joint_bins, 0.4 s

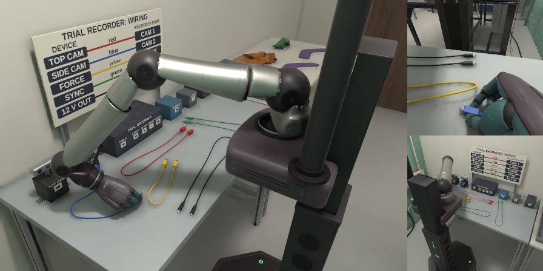R joints -31 83 11 55 -8 92 -122, 409 219 815, -5 -59 -81, -100 8 0, 0, tips 15 35 124, 16 58 125, 6 44 67, -10 40 59, -21 40 53. Torso joints 773. Base. Camera -123 731 1502, 42 -73 -54, -85 -52 3

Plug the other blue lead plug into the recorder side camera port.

122 102 121 161 118 105 123 0 128 128 128 128 128 128 128 128 126 128 129 127 128 129 127 129 128 128 128
